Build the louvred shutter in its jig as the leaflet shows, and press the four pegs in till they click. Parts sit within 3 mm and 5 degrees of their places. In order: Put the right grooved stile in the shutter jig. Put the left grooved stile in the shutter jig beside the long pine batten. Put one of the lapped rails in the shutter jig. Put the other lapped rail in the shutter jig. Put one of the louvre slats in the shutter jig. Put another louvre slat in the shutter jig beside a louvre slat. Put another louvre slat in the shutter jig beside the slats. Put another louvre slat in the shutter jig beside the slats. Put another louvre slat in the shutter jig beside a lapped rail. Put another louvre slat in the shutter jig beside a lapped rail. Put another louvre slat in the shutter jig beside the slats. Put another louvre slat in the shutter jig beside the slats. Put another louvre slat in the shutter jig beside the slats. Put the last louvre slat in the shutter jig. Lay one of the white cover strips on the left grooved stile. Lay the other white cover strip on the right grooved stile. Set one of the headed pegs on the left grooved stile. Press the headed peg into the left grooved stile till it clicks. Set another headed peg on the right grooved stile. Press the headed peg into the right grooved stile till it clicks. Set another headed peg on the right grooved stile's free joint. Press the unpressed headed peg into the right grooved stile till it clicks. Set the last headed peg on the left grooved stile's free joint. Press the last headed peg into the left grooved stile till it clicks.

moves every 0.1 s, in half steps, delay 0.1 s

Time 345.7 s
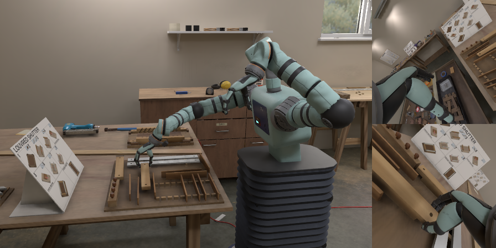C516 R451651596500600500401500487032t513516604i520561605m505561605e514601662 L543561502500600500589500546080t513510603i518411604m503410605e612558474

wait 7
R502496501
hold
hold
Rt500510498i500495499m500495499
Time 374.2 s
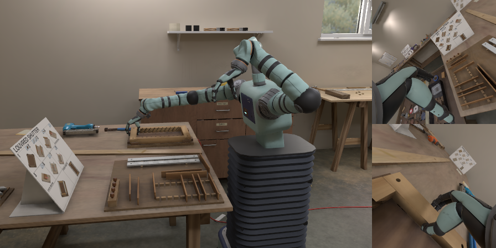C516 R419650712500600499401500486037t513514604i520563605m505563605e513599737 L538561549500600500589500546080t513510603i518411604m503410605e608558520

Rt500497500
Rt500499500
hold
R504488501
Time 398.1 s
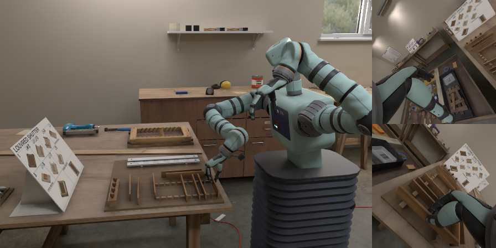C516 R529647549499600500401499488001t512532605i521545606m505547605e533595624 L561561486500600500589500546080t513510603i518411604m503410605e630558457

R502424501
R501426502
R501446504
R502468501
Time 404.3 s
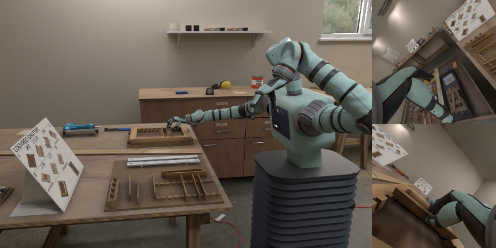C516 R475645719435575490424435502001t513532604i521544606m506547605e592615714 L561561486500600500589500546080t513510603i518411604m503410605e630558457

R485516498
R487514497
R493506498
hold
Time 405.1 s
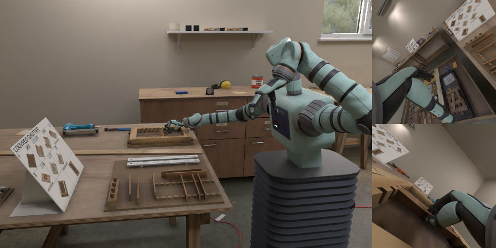C516 R471649719435575490424435502001t513532604i521544606m506547605e588619711 L561561486500600500589500546080t513510603i518411604m503410605e630558457

Rt500499500i500501500m500501500
Rt500499500i500502500m500501500
Rt500499500i500502500m500502500
Rt500498500i500502500m500503500
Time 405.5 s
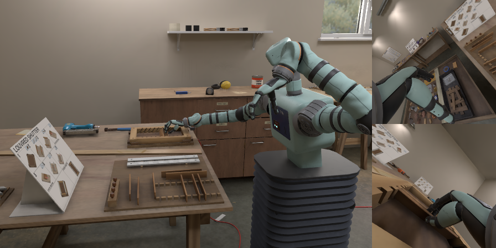C516 R471650719435575490424435502005t513530605i521546606m506548605e588619711 L561561486500600500589500546080t513510603i518411604m503410605e630558457

Rt500495500i500506500m500505500
Rt500496500i499506500m500503501
Rt500498500
hold
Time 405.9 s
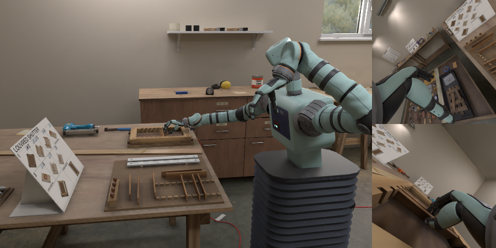C516 R471649719435575490424435502011t512527605i521550606m506552605e588619711 L561561486500600500589500546080t513510603i518411604m503410605e630558457

R502494499
R511484501
R519470503
R521450502
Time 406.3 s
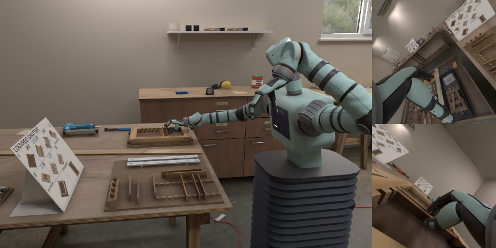C516 R472648719435575490424435502014t512526605i520553606m506552606e589618712 L561561486500600500589500546080t513510603i518411604m503410605e630558457

R518430497
R514416467501498498500
R514418432502498493500
R519450395503498489500
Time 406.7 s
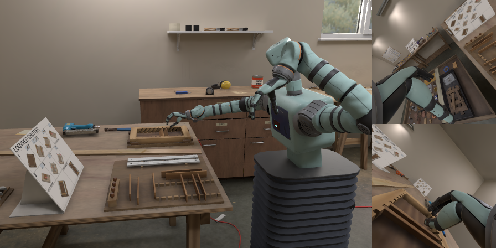C516 R475637718435575490424435502014t512526605i520553606m506552606e593602719 L561561486500600500589500546080t513510603i518411604m503410605e630558457

R525482373502496485500
R528492370502498485500
R529494372504498484500
R531496371503496482500
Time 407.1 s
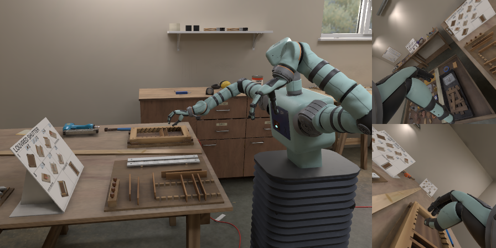C516 R480629691443581491418442499014t512526605i520553606m506552606e587576719 L561561486500600500589500546080t513510603i518411604m503410605e630558457

R530496369501496483500
R528496368501496483500
R527496366503496482500e435550476
R527496366503498482500e421556464
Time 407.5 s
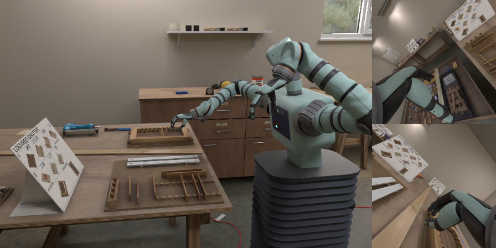C516 R487629662453588492412453496014t512526605i520553606m506552606e579579716 L561561486500600500589500546080t513510603i518411604m503410605e630558457

R525496366501498483500e413562447
R526496368502498485500e408562432
R528496368504496484500e406556414
R528496368504496484500e408548399
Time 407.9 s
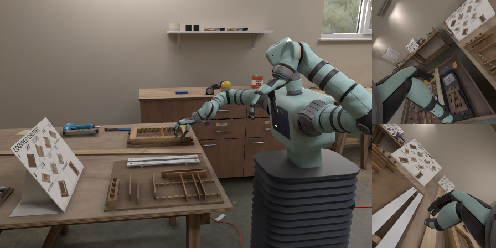C516 R493629632465593494407465494014t512526605i520553606m506552606e560592705 L561561486500600500589500546080t513510603i518411604m503410605e630558457

R526494370504498484500e415536387
R526496368502498485500e424524376
R526496368502498485500e435514371
R528494370504498484500e448504365
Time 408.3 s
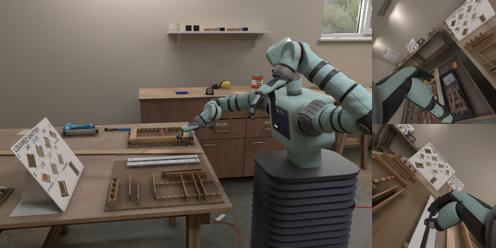C516 R498629606476597496403475491014t512526605i520553606m506552606e541601680 L561561486500600500589500546080t513510603i518411604m503410605e630558457

R528496370502498485500e462498365
R528496370502498485500
R526498370502498485500
R526506377500498485500
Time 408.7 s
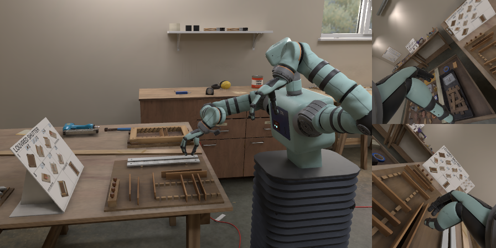C516 R505629572489599499401489489014t512526605i520553606m506552606e532600650 L561561486500600500589500546080t513510603i518411604m503410605e630558457

R523518388501498487500
R517542420500498492500
R509564458497498497500
R503560487
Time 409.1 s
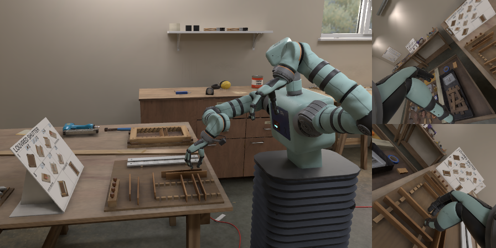C516 R510634548499600502401499488014t512526605i520553606m506552606e534600625 L561562485500600500589500546080t513510603i518411604m503410605e630558457

R501544502
R501522504498500501500
hold
R501498502
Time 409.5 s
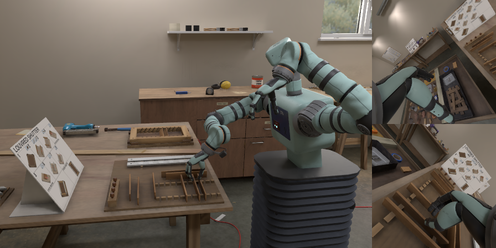C516 R510645546500600500401500487014t512526605i520553606m506552606e536605624 L561561486500600500589500546080t513510603i518411604m503410605e630558457

hold
hold
hold
R502498506
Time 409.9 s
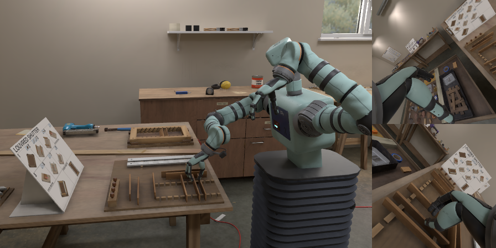C516 R510645546500600500401500487014t512526605i520553606m506552606e536605624 L561561486500600500589500546080t513510603i518411604m503410605e630558457

hold
hold
R501496504
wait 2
R503510497t500501500i500499500
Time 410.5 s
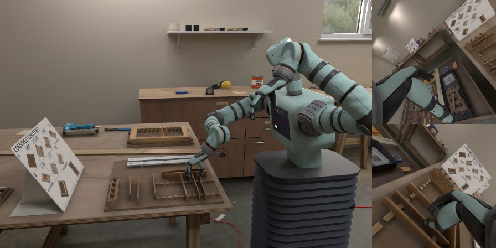C516 R510645546500600500401500487014t512526605i520553606m506552606e536606625 L561561486500600500589500546080t513510603i518411604m503410605e630558457

R502522493
R503526495
R502524499
R502512501
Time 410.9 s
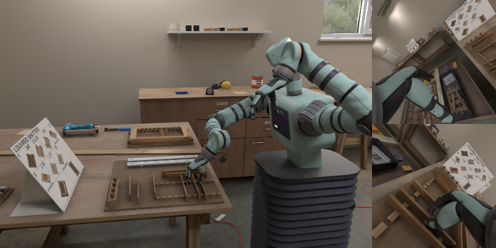C516 R510650545500600500401500487013t512526605i520552606m506552606e537608623 L561561485500600500589500546080t513510603i518411604m503410605e630558457

hold
hold
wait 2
Rt500506500i500493500m500494500
hold
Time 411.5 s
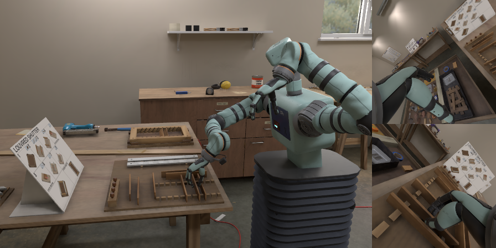C516 R510651545500600500401500487013t512527605i520552606m506552606e538609623 L561561486500600500589500546080t513510603i518411604m503410605e630558457

Rt500506500i500492499m499494500
Rt500504500i500494499m499494500
R503490503t501505498i499496498m500498498
R503478503t501510496i498495498m500497497
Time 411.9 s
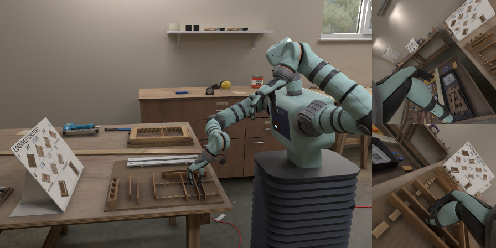C516 R510651545500600500401500487003t512530605i521546606m505546606e538609623 L561561486500600500589500546080t513510603i518411604m503410605e630558457

R501462502t502515494i498494497m500496496
R501450502m499495498
R502438501i498493498
R502424501t501512496e488458495
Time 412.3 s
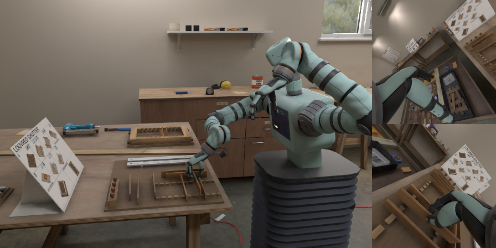C516 R510642545500600500401500487001t512532604i520546606m505547605e536606623 L561561486500600500589500546080t513510603i518411604m503410605e630558457

R501426502i498492497m500493497
R503446503
R503468503
R501486502
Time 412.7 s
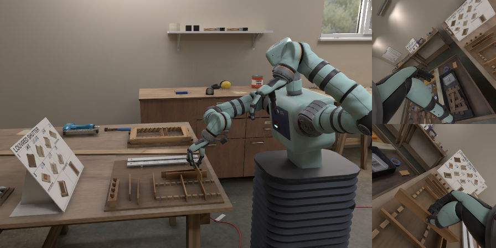C516 R510629545500600500401500487001t512532604i520545606m506546605e534598623 L561561486500600500589500546080t513510603i518411604m503410605e630558457

R501494502
hold
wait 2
R497496518
R487496537499500504500
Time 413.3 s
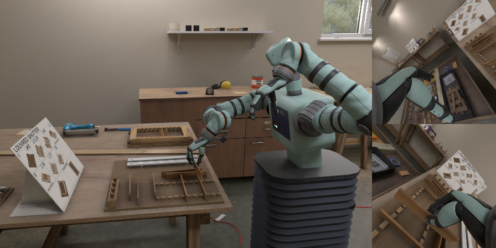C516 R510629545500600500401500487001t512532604i520545606m506546605e534597622 L561561486500600500589500546080t513510603i518411604m503410605e630558457

R474498563498502507500
R461498592496504509500
R453496608496502514500
R452498617496502516500
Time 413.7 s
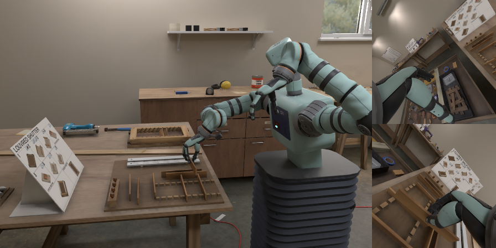C516 R504629558495600498401494489001t512532604i520545606m506546605e532599636 L561562485500600501589500546080t513510603i518411604m503410605e630558457

R453498621497504513500
R457498620497504513500
R459498621498502515500
R462498625496502516500
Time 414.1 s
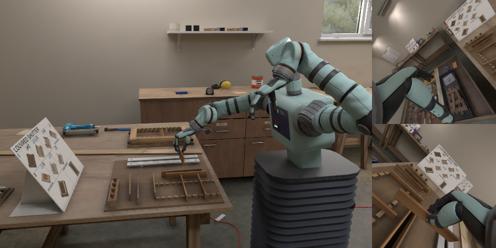C516 R493629584483598495402483491001t512532604i520545606m506546605e534602662 L561561486500600500589500546080t513510603i518411604m503410605e630558457

R466498626496504516500t503513496i499494498m499494497e548490611
R471498626497504513500
R475498625497502513500
R479498626496502516500
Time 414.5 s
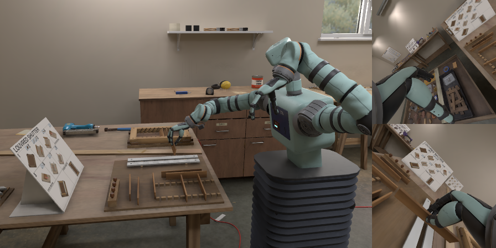C516 R485629612472596493404472493001t513532605i521545606m506546605e544600687 L561561486500600500589500546080t513510603i518411604m503410605e631558457

R482498628496502516500e576466587
R486498628496502516500e577458576
R490498629496502516500e580460565
R494498628498502515500e577456551
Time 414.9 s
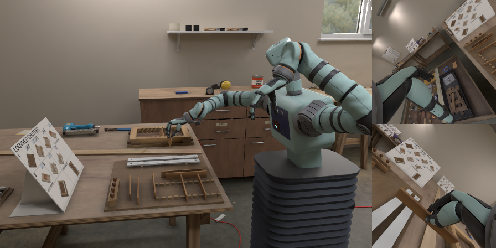C516 R480629640461592491408460496001t513532605i521545606m506546605e561593707 L561561486500600500589500546080t513510603i518411604m503410605e630558457

R499498629498504515500e571456540
R504500628496502516500e567460531
R508500626496502516500e563462526
R511498628498502515500e557478519
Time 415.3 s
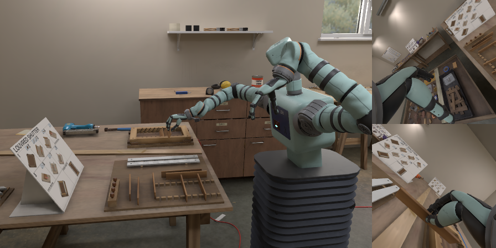C516 R479629665452587490413451498001t513532605i521545606m506546605e578582716 L561561486500600500589500546080t513510603i518411604m503410605e631558457

R512498625498502515500e557506519
R516498624497502518500e561538518
R520502625497502518500t502513495i497492497e568580514
R522506623498502515500
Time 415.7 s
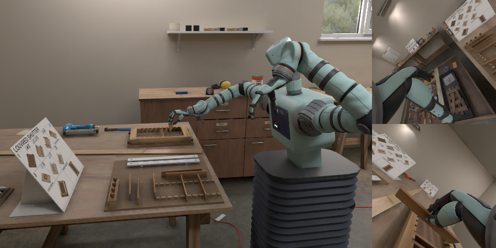C516 R481628696440579488420440500001t513532605i521545606m506546605e592582721 L561561486500600500589500546080t513510603i518411604m503410605e630558457

R519522598499504511500
R512542567500504508500
R505542532500502506500
R502536508
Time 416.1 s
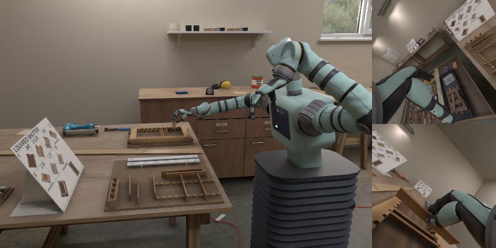C516 R484633718434574488425434501001t513532604i520545606m506546605e602603720 L561561486500600500589500546080t513510603i518411604m503410605e630558457

R502518499
hold
hold
hold
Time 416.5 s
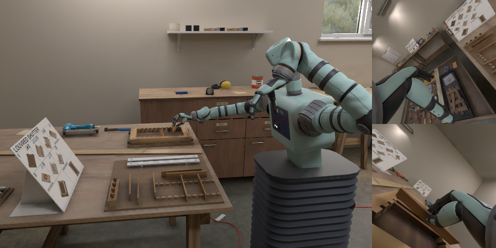C516 R484639720433574488426433502001t513532604i520545606m506546605e602609718 L561561486500600500589500546080t513510603i518411604m503410605e630558457

hold
hold
R503496497
R503496495
hold
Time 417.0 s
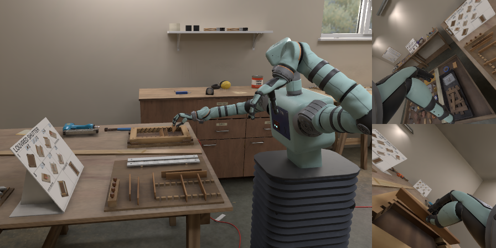C516 R484639719433574488426433502001t513532604i520545606m506546605e602609718 L561561486500600500589500546080t513510603i518411604m503410605e630558457

hold
hold
R498502501502494501500
R494510500504490501500
R496514499502492501500
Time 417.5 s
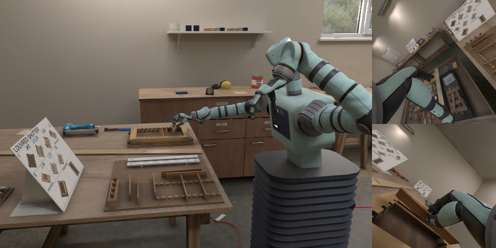C516 R484639719433573487426433500001t513532604i520545606m506546605e601610717 L561561486500600500589500546080t513510603i518411604m503410605e630558457

R500512500
R501504504500500500500
R501498504
R502498501504500499500
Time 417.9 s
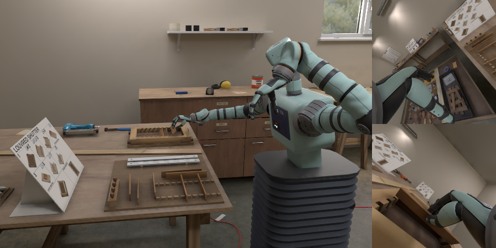C516 R483642719434573486426433496001t513532604i520545606m506546605e600614716 L561561486500600500589500546080t513510603i518411604m503410605e630558457

R501502498506500500500t501512495i499493497
R501504498504500501500
R501504498504500501500
R499504496
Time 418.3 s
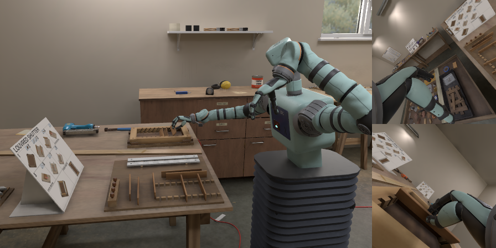C516 R483643719434574488426433494001t512532604i520545606m506546605e599615716 L561561486500600500589500546080t513510603i518411604m503410605e630558457

R495506495
R489510497
R487516497
R487518497
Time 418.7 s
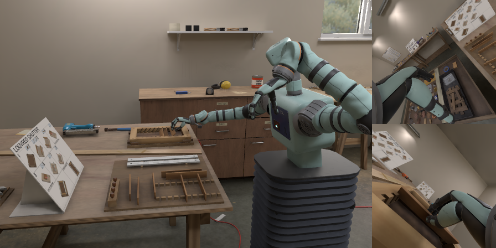C516 R481646719433574489426433494001t512532604i521545606m506546605e597616714 L561561486500600500589500546080t513510603i518411604m503410605e630558457

R487514497
R493506498
hold
R502496499
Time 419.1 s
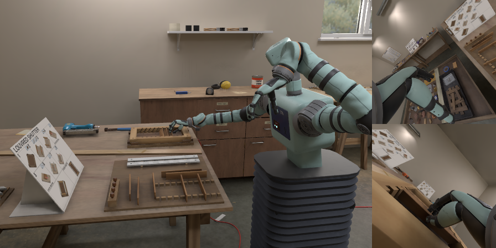C516 R478649718434574489426433494001t512532604i521545606m506546605e594619712 L561561486500600500589500546080t513510603i518411604m503410605e630558457

hold
Rt501510497i498495498m500496498
Rt500503499i499498499m500499499
Rt500499500i500501500m500501500
Rt500499500m500501500
Rt500498500i500502500m500502500
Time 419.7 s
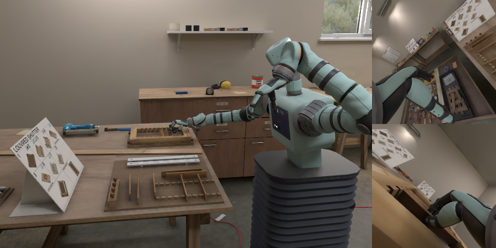C516 R478649718434574489426433494003t512530604i520546606m506547605e594619712 L561561486500600500589500546080t513510603i518411604m503410605e630558457

Rt500498500i500503500m500503500
Rt500495500i500506500m500505500
hold
Rt501498500
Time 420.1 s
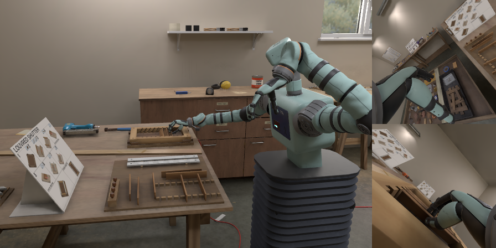C516 R478649718434574489426433494010t512528604i520549606m506550605e594619712 L561561486500600500589500546080t513510603i518411604m503410605e630558457

Rt501500500
R504494501
R513484501
R521470502
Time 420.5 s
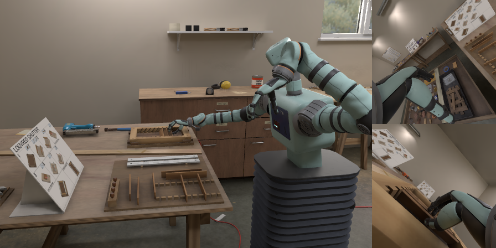C516 R479649719434574489426433494014t513526604i520553606m506553605e594619712 L561561486500600500589500546080t513510603i518411604m503410605e630558457

R519450503
R513428496
R505418465501500496500
R494422427502500491500
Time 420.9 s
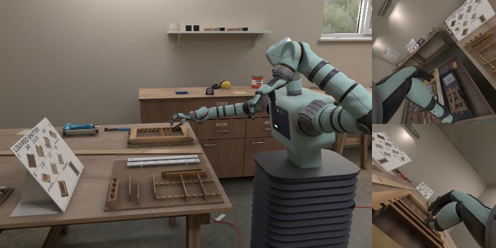C516 R482637718434574489426433494014t513526604i520553606m506553605e599610717 L561561486500600500589500546080t513510603i518411604m503410605e630558457

R488450389501498489500
R488482366500498485500
R490494366502500485500
R493494371502500485500
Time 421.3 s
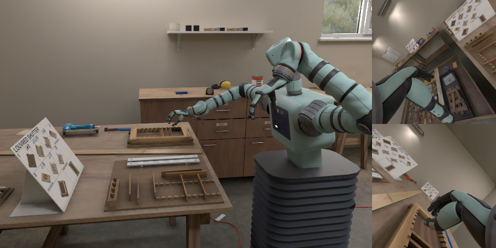C516 R479629692441580490420440493014t513526604i520553606m506553605e591584720 L561561486500600500589500546080t513510603i518411604m503410605e630558457

R499494369501500483500
R506496365503498481500
R509496362503498481500e429530470
R511494362503498482500e423538461
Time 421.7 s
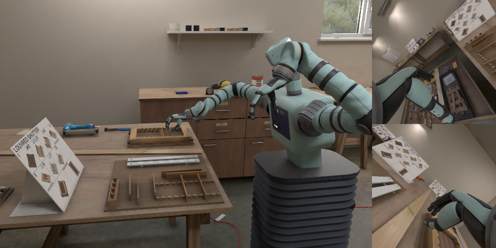C516 R479629663452587492413451492014t513526604i520553606m506553605e577581716 L561561486500600500589500546080t513510603i518411604m503410605e630558457

R514494363503498482500e418544450
R518496364501498483500e414546437
R523494365502500485500e416544428
R528494368502500485500e416538413
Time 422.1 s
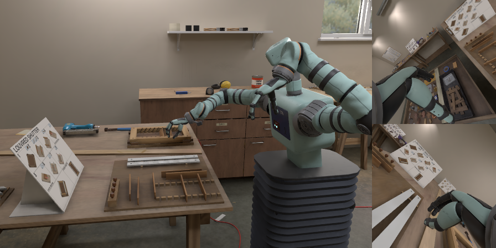C516 R483629633464593493408463490014t513526604i520553606m506553605e559590705 L561561486500600500589500546080t513510603i518411604m503410605e630558457

R534496368504498484500e421528404
R538496369504498484500e427522394
R541494372501500483500e435516385
R546496373501500483500e446512380
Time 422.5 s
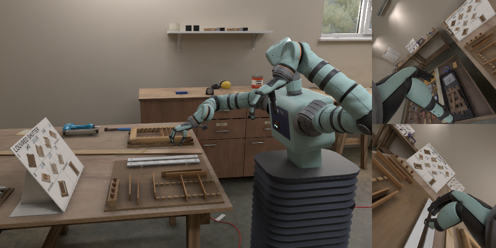C516 R490629603475597496404475489014t513526604i520553606m506553605e542596684 L561561486500600500589500546080t513510603i518411604m503410605e630558457

R550496374502500485500e457504375
R555496377504500484500
R557496378504498484500
R560498381502498485500
